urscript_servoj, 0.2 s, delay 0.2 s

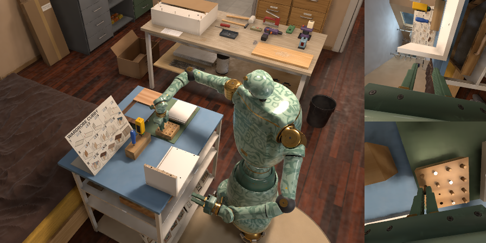R joints 89 75 -94 96 -121 89 56, 461 -463 77, 0 0 -100, -87 -49 0, 6. L joints 55 40 -81 79 15 38 108, 574 86 73, 49 -87 3, 5 -1 -100, 34. Torso joints 271. Base. Camera 1145 877 1562, -39 -61 -69, -85 53 0
servoj([1.5507, 1.3132, -1.6403, 1.6699, -2.1102, 1.5596, 0.9739]) # right
rq_move(241) # right
servoj([0.9663, 0.6998, -1.4094, 1.3704, 0.2554, 0.6616, 1.8920]) # left
rq_move(177) # left
set_torso([0.271])
set_base([0.000, 0.000, 0.0000])

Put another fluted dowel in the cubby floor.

servoj([1.6340, 1.1938, -1.6679, 1.7743, -2.1506, 1.6451, 1.1598]) # right
rq_move(255) # right
servoj([0.9671, 0.7012, -1.4087, 1.3738, 0.2565, 0.6586, 1.8926]) # left
set_base([0.000, 0.000, 0.0001])
